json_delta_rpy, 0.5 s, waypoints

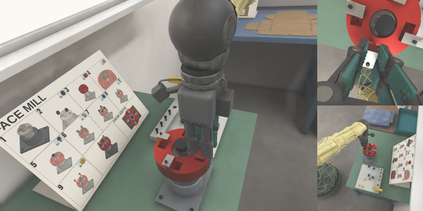R 694 154 201, 0 0 -100, -19 -98 0, 18. Base. Camera 658 434 522, 30 -73 -61, -95 -28 -14

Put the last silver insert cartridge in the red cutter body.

{"arm": {"position": {"x": -0.5, "y": -0.4, "z": -5.3}, "grip": 0.00}}
